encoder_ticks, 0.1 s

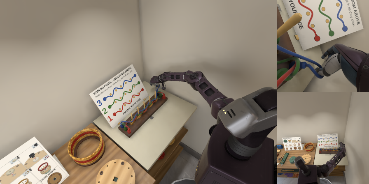R joints 80 56 -118 42 -45 16 125, 602 -533 88, 18 -34 -92, 97 22 11, 22, tips 13 15 104, 13 63 106, 6 37 62, -8 34 55, -18 33 50. Torso joints 652. Base. Camera 155 301 908, 43 -59 -68, -84 -53 -8
2961,2681,710,2522,1532,2231,3474,22,13,15,104,13,63,106,6,37,62,-8,34,55,-18,33,50,652,0,0,2048

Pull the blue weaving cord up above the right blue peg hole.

3106,2733,583,2651,1452,2233,3561,21,12,16,104,13,63,106,6,37,62,-8,34,55,-17,33,49,652,0,0,2048
